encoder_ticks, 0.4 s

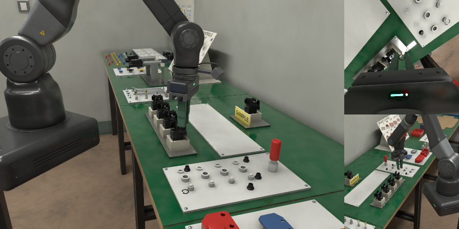R joints 52 39 103 0 40 27, 257 -360 103, -2 3 -100, -98 -20 2, 16. Torso joints 502. Base. Camera -393 -738 406, 79 50 -35, 54 -84 0
2641,2491,3225,2045,2499,2353,16,502,0,0,2048

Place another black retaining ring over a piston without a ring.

2515,2480,3244,2054,2495,2283,12,502,0,0,2048
